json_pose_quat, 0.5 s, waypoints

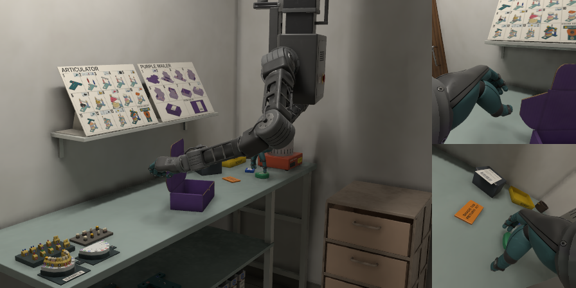R 238 -343 65, 0 1 -100, 73 -68 -1, 86, tips 15 -4 124, 24 97 125, 6 97 125, -10 40 66. L 478 313 182, 47 -55 -69, -88 -33 -33, 35, tips 15 -22 125, 23 -72 125, 6 -72 125, -10 -40 67. Base. Camera -300 1972 671, 31 -93 -20, -95 -32 0
{"right": {"position": [0.238, -0.343, 0.065], "rotation": [0.005, -0.917, -0.399, 0.000], "gripper": 0.086, "thumb": [0.015, -0.004, 0.124], "index": [0.024, 0.097, 0.125], "middle": [0.006, 0.097, 0.125], "ring": [-0.010, 0.040, 0.066]}, "left": {"position": [0.478, 0.313, 0.182], "rotation": [0.075, 0.720, -0.573, 0.385], "gripper": 0.035, "thumb": [0.015, -0.022, 0.125], "index": [0.023, -0.072, 0.125], "middle": [0.006, -0.072, 0.125], "ring": [-0.010, -0.040, 0.067]}, "base": [0.000, 0.000, 0.000]}

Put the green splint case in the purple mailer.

{"right": {"position": [0.235, -0.359, 0.056], "gripper": 0.085, "thumb": [0.015, -0.003, 0.124], "middle": [0.007, 0.097, 0.126]}, "left": {"position": [0.477, 0.313, 0.181], "rotation": [0.074, 0.719, -0.575, 0.384], "thumb": [0.015, -0.021, 0.124]}}
